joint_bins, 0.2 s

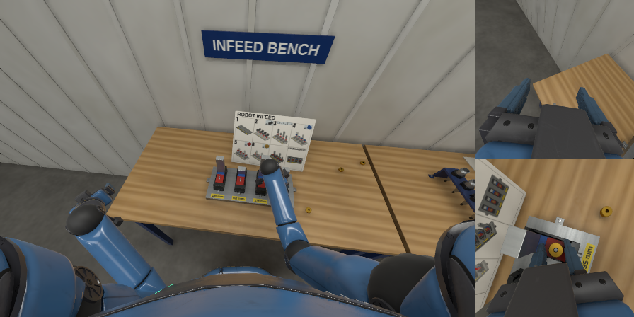R joints -10 10 92 -29 -97 77, 528 -245 82, 15 -47 -87, -95 -32 0, 37. L joints 43 -10 138 0 -75 4, 394 508 264, 58 55 -60, 71 -70 5, 94. Torso joints 783. Base. Camera 106 -2 851, 61 -2 -80, -3 -100 0

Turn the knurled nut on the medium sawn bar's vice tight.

137 108 153 148 161 50 94 127 129 127 127 128 129 255 128 128 128 128
